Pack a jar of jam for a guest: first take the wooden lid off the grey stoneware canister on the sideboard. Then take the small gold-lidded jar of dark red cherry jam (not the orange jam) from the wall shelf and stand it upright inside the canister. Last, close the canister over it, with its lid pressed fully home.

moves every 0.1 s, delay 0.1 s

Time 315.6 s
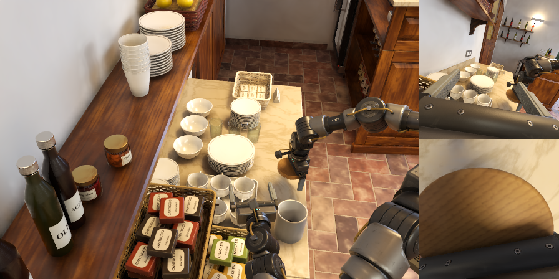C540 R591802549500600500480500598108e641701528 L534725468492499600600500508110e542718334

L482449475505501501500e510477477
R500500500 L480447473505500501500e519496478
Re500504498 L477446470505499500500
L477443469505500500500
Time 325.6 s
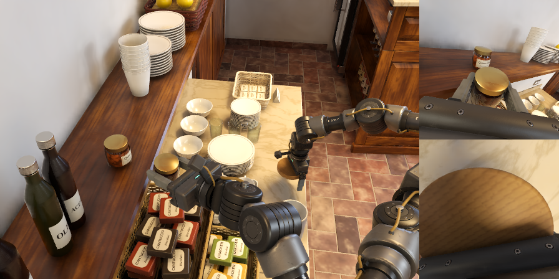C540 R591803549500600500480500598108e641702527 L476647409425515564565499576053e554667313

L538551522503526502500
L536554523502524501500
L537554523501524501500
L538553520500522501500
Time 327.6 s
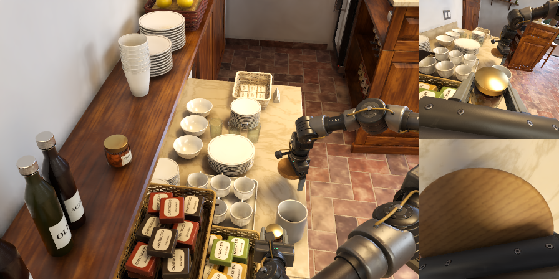C540 R591802549500600501480499598108e641702527 L554753445514529595599500485053e528687339

L536553518501499499500e497565542
L531551515e504559536
L525549512501500500500e509552532
L516548508e511543527
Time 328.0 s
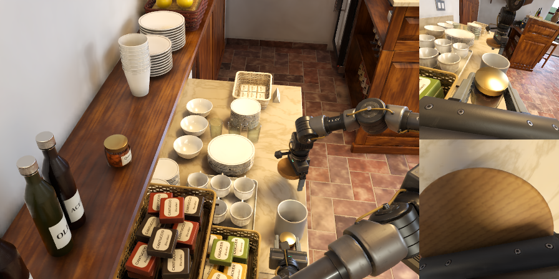C540 R591802549500600501480499598108e641702527 L567774453513528595599500486053e525711356

L508548504e512536521
L502544501
L501537499
L500528499
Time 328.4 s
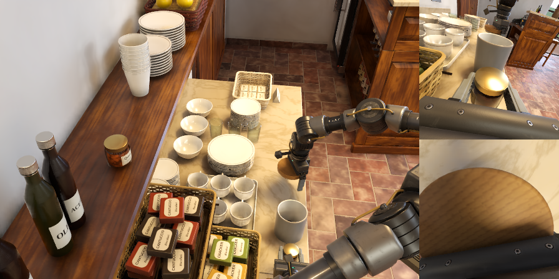C540 R591802549500600500480499598108e641702527 L572791455514527595599500486053e530727366

L501520499
L500512500
hold
hold
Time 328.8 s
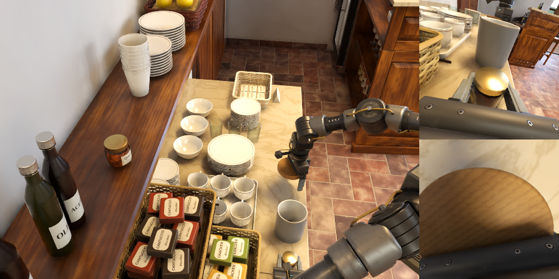C540 R591802549500600501480499598108e641702527 L572802455514527595599500486053e533733368

hold
hold
hold
L500500500
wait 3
L500500500500500500523
hold
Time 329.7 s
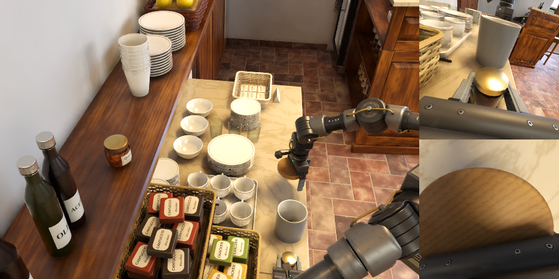C540 R591802549500600501480499598108e641702527 L571802455514528595599500486053e533733368

hold
hold
hold
hold
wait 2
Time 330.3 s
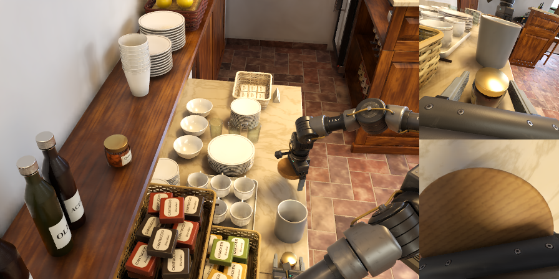C540 R591802549500600501480499598108e641702527 L571802455514528595599500486076e533733368

L500500500493500501500
L500500500486500502500
L500500499477500503500
L501501498472500504500
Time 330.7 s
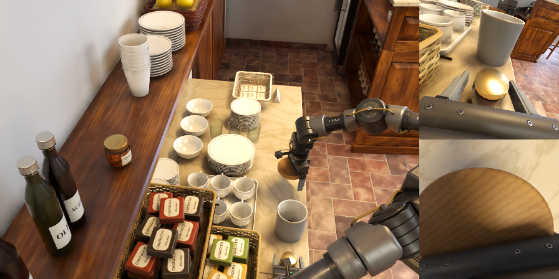C540 R591802549500600501480499598108e641702527 L571802455513536592599500486076e531729368

L501500498470500504500e479468515
L501499497469501504500
L501499496469501504500
L501499496469501505500
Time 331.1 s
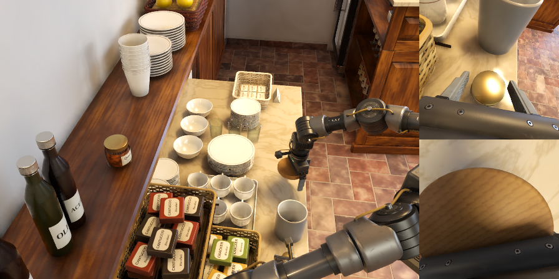C540 R591802549500600501480499598108e641702527 L572803454510573568599499486076e523717373

L501498496469500505500
L499497496469500505500
L497496496469500505500
L497496495469500505500e514472595
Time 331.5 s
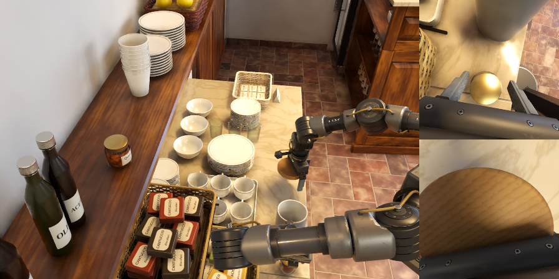C540 R591802549500600501480499598108e641702527 L572802452506594533599499485076e517706398

L497496495474499505500
L498497495480499504500
L500499496488499502500
L501500497
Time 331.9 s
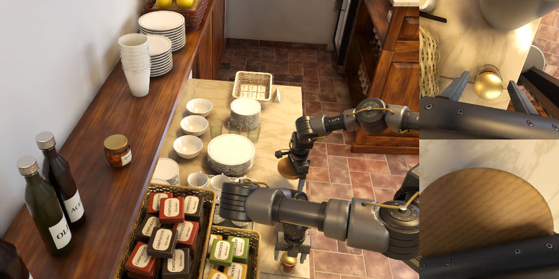C540 R591802549500600500480500598108e641702527 L571800451500600503599500486076e522697427

hold
hold
hold
hold
